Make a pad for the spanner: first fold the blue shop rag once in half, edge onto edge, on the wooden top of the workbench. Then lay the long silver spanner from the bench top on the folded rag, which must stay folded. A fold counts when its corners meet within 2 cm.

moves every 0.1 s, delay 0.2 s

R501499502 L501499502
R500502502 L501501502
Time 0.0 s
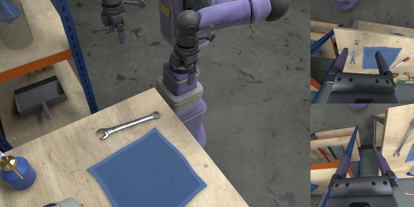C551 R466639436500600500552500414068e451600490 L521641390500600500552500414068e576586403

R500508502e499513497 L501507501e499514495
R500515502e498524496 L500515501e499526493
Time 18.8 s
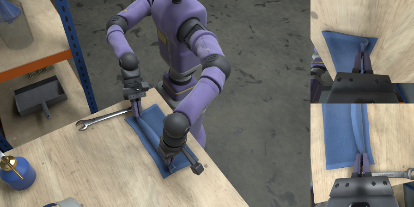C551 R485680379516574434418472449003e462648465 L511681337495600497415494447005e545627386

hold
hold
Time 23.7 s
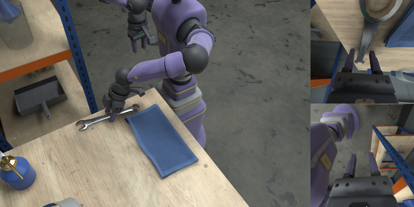C551 R484658442500600500421500439030e452622486 L458686383463591484541500409036e529621390

hold
hold
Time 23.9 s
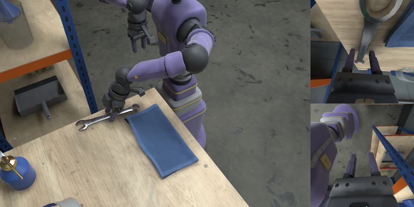C551 R484658442500600500421500439030e452622486 L459686383463591483541499409028e529621390

L501497502
L501490502
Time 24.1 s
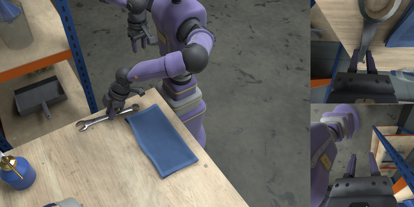C551 R484658442500600500421500439030e452622486 L459686383463591483541499409019e529621390

L500482502
L501477501
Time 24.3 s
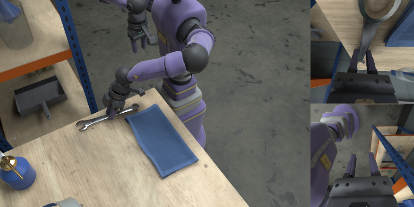C551 R484658442500600500421500439030e452622486 L459685383463591483541499409019e529621390

L501476502
L501484502
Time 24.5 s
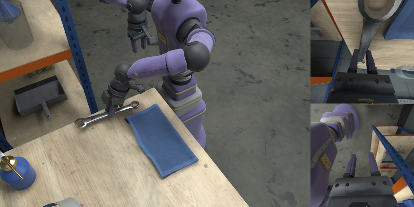C551 R484658442500600500421500439030e452622486 L458681383463591483541499409019e530620390

L500494501
L500498501
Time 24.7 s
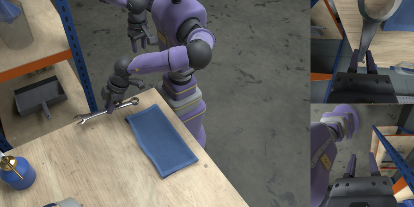C551 R484658442500600500421500439030e452622486 L459676384463591483541499409019e531618391

hold
L502498502
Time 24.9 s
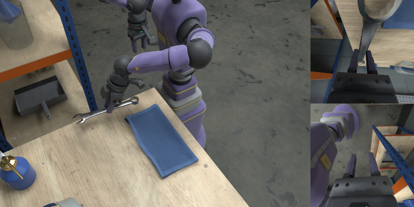C551 R484658442500600500421500439030e452622486 L458675383463591483541499409019e531618391

L506497499500504499500
L510495497500509498500
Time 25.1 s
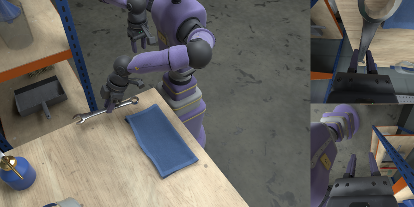C551 R484658442500600500421500439030e452622486 L458675383463591483541499409019e531618391

L515493495500513497500
L519491492500517496500
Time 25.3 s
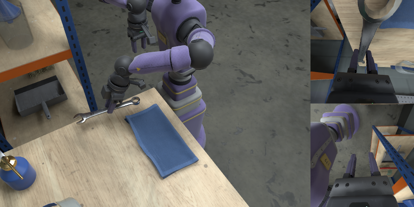C551 R484658442500600500421500439030e452622486 L460675383463592485537499407019e532618391

L523491490500521496500
L527492488500524496500
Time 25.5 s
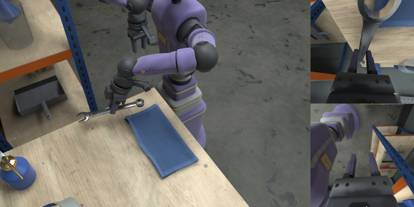C551 R484658442500600500421500439030e452622486 L463673381464593489526499403019e535619390

L529495488500526496500
L530497487500527497500
